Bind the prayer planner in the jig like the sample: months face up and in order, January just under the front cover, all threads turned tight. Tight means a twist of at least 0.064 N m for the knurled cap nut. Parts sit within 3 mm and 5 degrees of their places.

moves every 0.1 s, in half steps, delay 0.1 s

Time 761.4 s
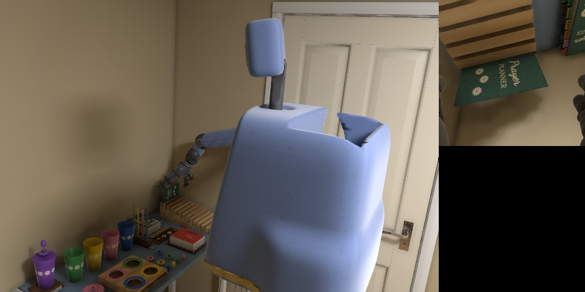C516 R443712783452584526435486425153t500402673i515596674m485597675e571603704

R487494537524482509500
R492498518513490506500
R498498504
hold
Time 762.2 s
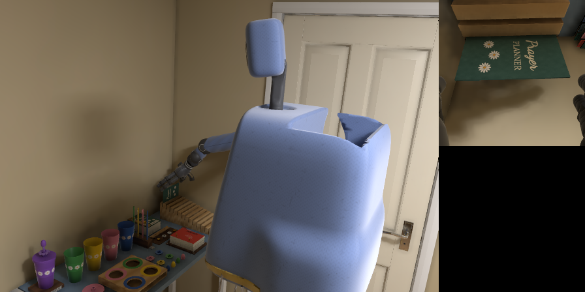C516 R439713791444577532445494417153t500402673i515596674m485597675e572606703

R489530501
R496520500
R499512498
R500504496
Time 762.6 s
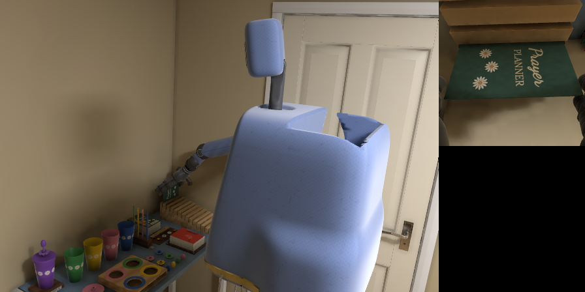C516 R437720792444576532445494417153t500402673i515596674m485597675e567610703

hold
hold
R501496497
hold
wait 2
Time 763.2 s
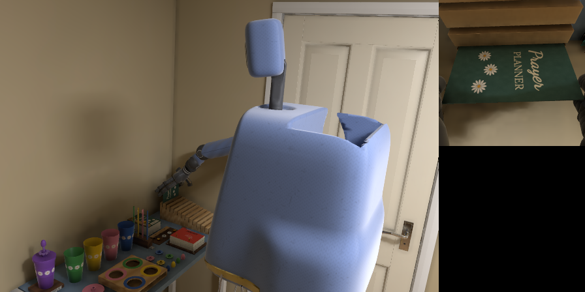C516 R436721792444576532445494417153t500402673i515596674m485597675e566611703

R501494497
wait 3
Rt500504502i500491503
Rt500498499i500490503
Rt500498499i500491503
Rt500498498i500492501
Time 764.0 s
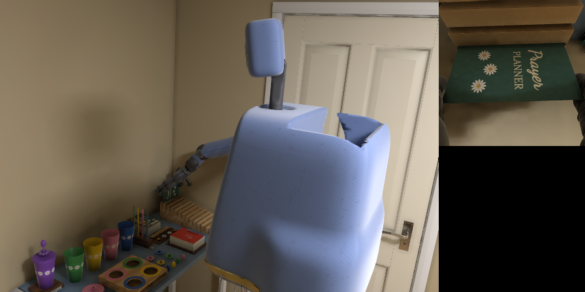C516 R436721792444576532445494417153t500403674i515590677m485597675e566611703

Ri500493501
Rt500502501i500493501
Rt500505502i500493500
Rt500506502i500493500
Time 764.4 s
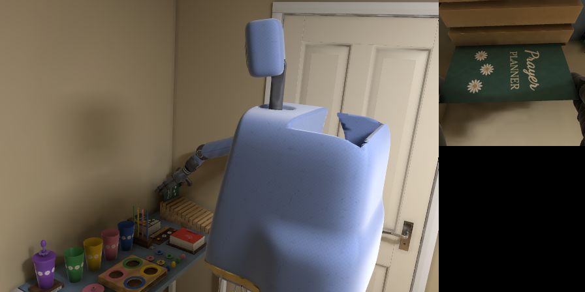C516 R436720792444576532445494417153t500402673i515580678m485597675e566611703

Rt500504501i500493500
Rt500502500i500491500
Rt500502500i500488501
Rt500504501i500486501
Rt500507503i500485502
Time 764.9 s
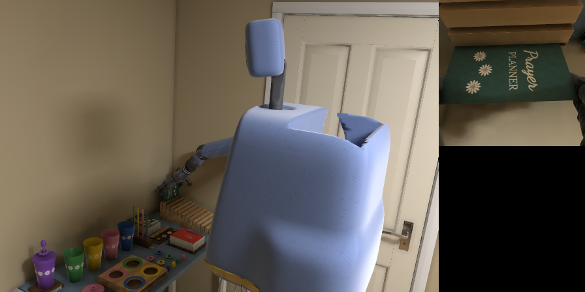C516 R436721792444576532444494417153t500404672i515574677m485597675e566611703

Rt500512504i500485503
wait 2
Rt500514505i500499501
R500494496t500518506
R500476496t500521507i500495502
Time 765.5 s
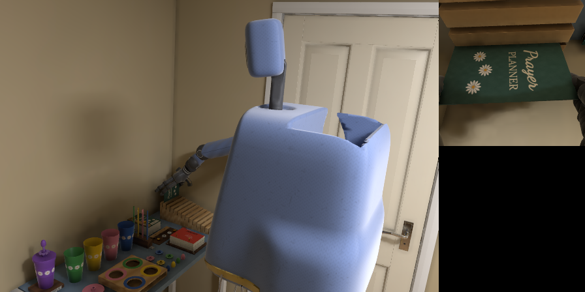C516 R436721792444576532444494417153t500407673i515574677m485597675e567611703

R500456496t500521507i500486503
R505430484t500519506i500480504e513468506
R511412466497498499500t500515504
R523426443484510495500
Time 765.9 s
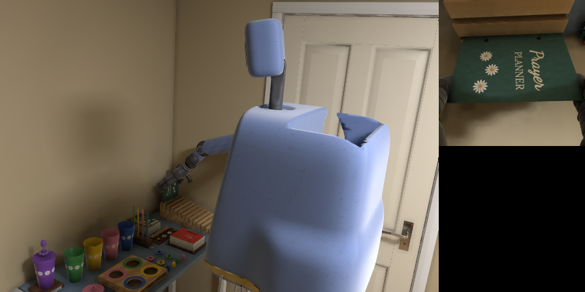C516 R437713791444576533444495418152t500416677i515584676m485597675e570606703

R534464423469524490500
R536488417458532487500
R536502422452536484500
R537512419449536483500
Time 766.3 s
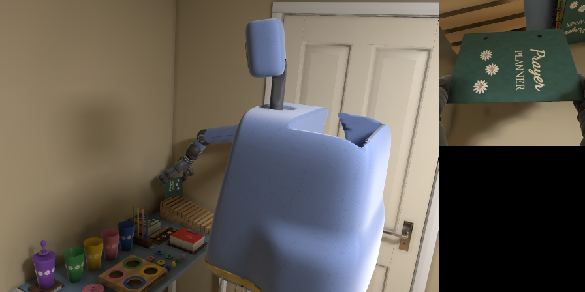C516 R443703776453584525431483429152t500416677i515584676m485597675e577600704

R539518416449538483500
R545524413451538482500e472508500
R547528409452538484500e478510501
R547532409450538485500
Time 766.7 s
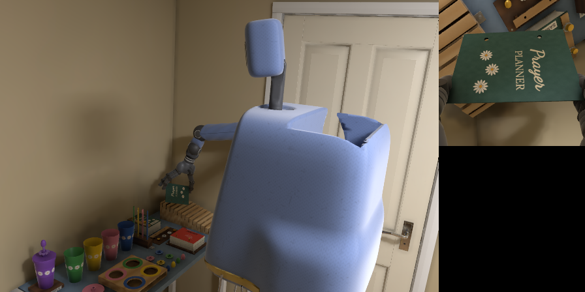C516 R452708758467594504413471461152t500416677i515584676m485597675e575600704

R548538411449538483500
R547542413449536483500
R546546414450536485500
R543548418450538485500
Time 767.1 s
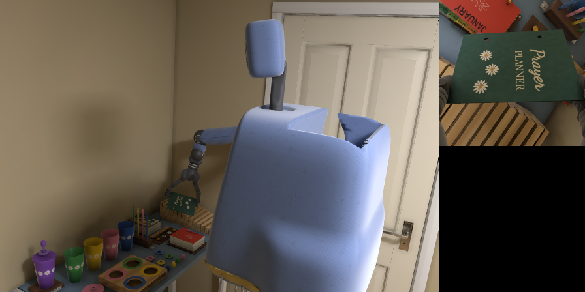C516 R462716739474594478404473499152t500416677i515584676m485597675e575605704

R542550423450538485500
R538552430450538485500
R534554439450538485500
R532556447454534487500
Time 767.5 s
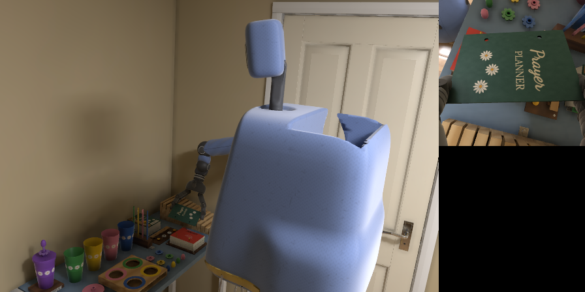C516 R470727722474584453406490534152t500416677i515584676m485597675e577614702

R527556455462530489500e483552487
R518550467477518492500e480538489
R510538481492506498500
R504518491
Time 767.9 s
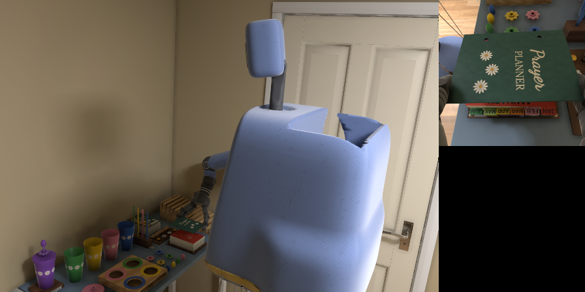C516 R476739713468571437416509553152t500416677i515584676m485597675e576623699

R503504494500500500500
hold
hold
R501504497
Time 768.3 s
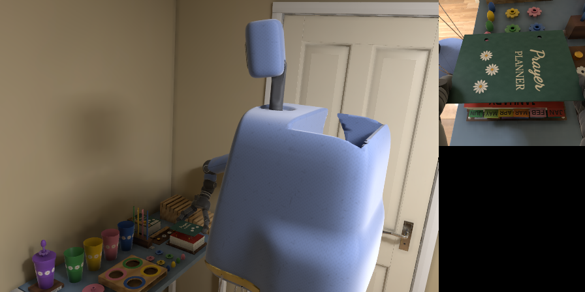C516 R476742712468571437416510553152t500416677i515584676m485597675e575625699

R501510497
R502514496
R501512497502500499500
R501506497
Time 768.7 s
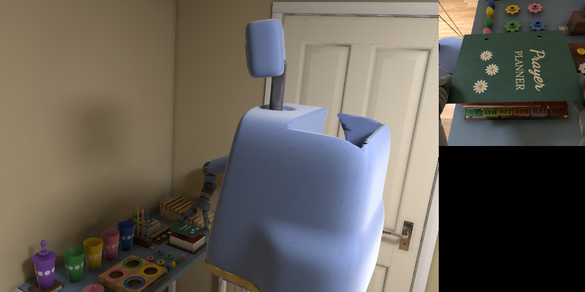C516 R476745712468571437416510553152t500416677i515584676m485597675e574626698

hold
hold
hold
R501498497500502500500
R500500496
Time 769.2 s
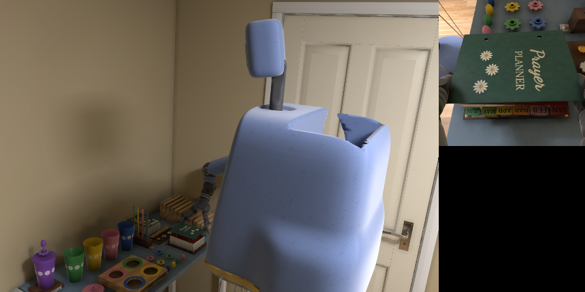C516 R476746712469571437416510553152t500416677i515584676m485597675e574627698

R502506495
R502510496
R501514497502500499500
R501514497503500498500
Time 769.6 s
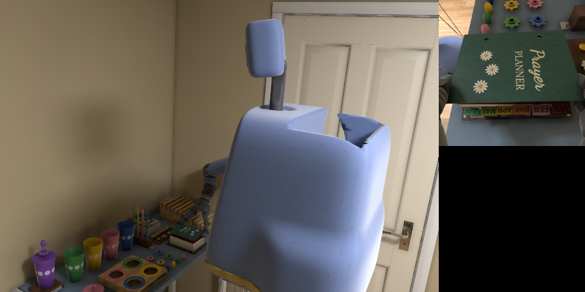C516 R476748712468571437416510554152t500416677i515584676m485597675e573628698

R501508497
hold
hold
hold
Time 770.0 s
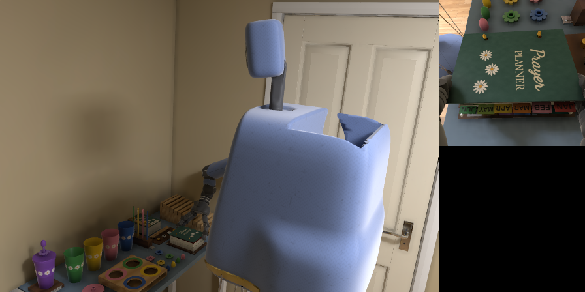C516 R476751712469572438417510554152t500416677i515584676m485597675e572629698

Rt500501500i500489503
Rt500499500i500500501
Rt500499501i500502500m500502499
R502494495t500499501i500503500m500503498
R500476496t500498501i500503500m500505497
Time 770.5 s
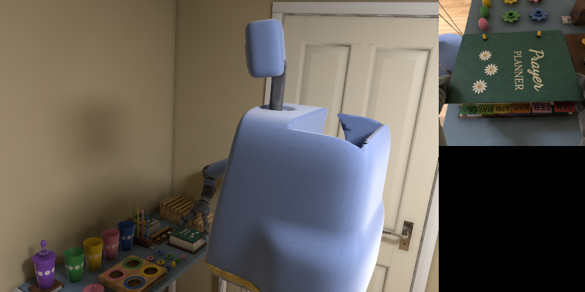C516 R476751712469572438417510554153t500412676i515586676m485597674e572629698

R496456498503496501500t500493497i500504501m500508494
R485446502511480503500t500491496i500512498m500505496
R469448506520462507500t500493497i500508498m500501499
R454460508526450508500i500504499m500497503
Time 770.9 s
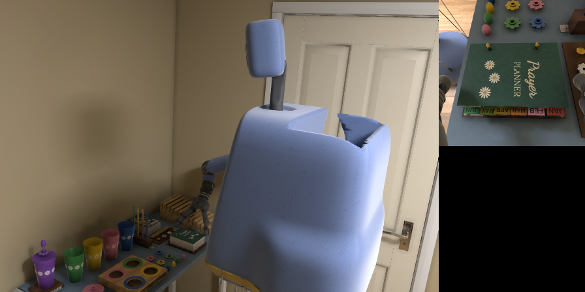C516 R475743713472574439413507549153t500406675i515593675m485604670e573625699

R449474511527446508500m500494504
R442484512530446508500m500493505
R439490514530446508500m500495503e392470497
R437496515530446508500e385456496
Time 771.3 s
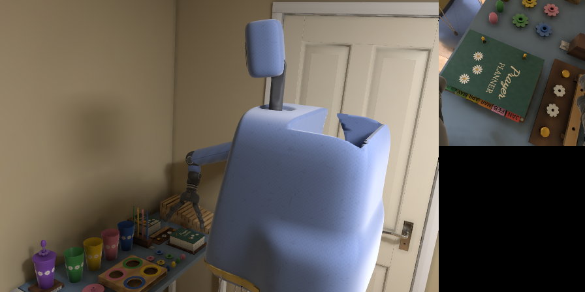C516 R464738716488584448401494513153t500402673i515598674m485599673e555618700

R432500518530448508500i500499500e387448491
R432506518530448508500e394462484
R434510517531446510500
R439514514531446510500
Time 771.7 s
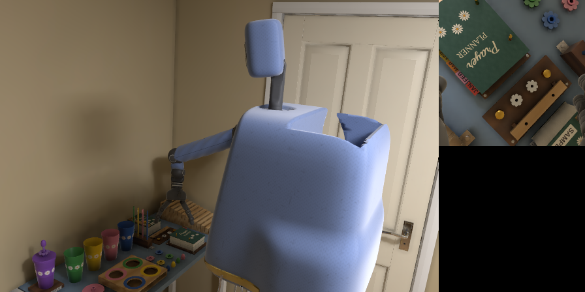C516 R450739721500593464405489471153t500403673i515596674m485597675e534608699

R442516512531448510500
R449518511531448510500
R454518508529450511500
R464520505524460509500
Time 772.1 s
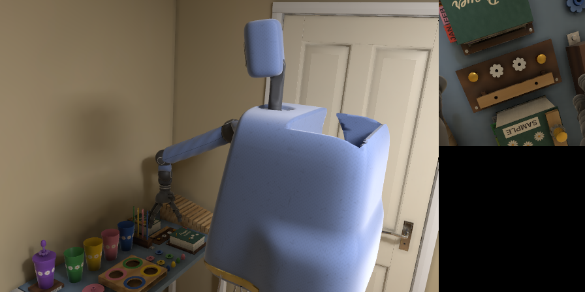C516 R437743725503599486425493434153t500403673i515596674m485597675e523605696

R472520504517470506500
R485514502511484503500
hold
hold
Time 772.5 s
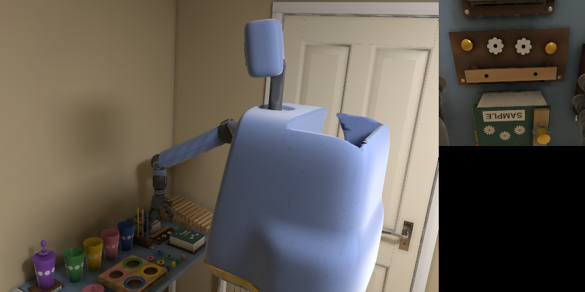C516 R431748727501600500443500418153t500403673i515596674m485597675e519605695

hold
hold
R499512498
R499526498499498503500
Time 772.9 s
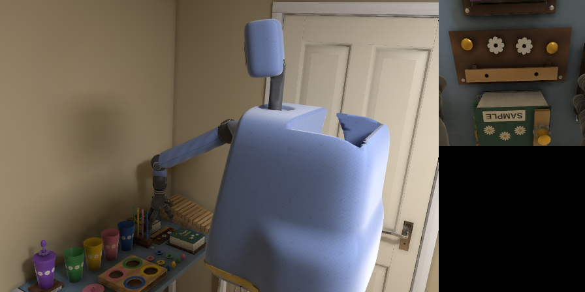C516 R431748727500600500443500418153t500403673i515596674m485597675e519605695

R501530497
R502524499
R501518497
R502512495
